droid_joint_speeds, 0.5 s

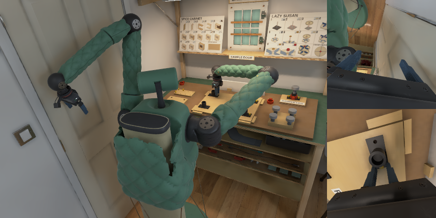R joints 106 30 -111 90 -76 77 -26, 849 -93 65, 0 0 -100, 99 -12 0, 27. L joints 157 -3 24 134 20 84 13, -119 424 427, 32 12 -94, 6 99 15, 110. Torso joints 574. Base. Camera -825 -530 991, 74 44 -51, 43 -89 -14

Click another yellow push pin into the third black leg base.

[0.05, -0.25, 0.08, -0.18, 0.11, 0.09, 0.06, 0.76, 0.00, 0.00, 0.00, 0.00, 0.00, 0.00, 0.00, 0.00, -0.001, 0.000, 0.000, 0.002]
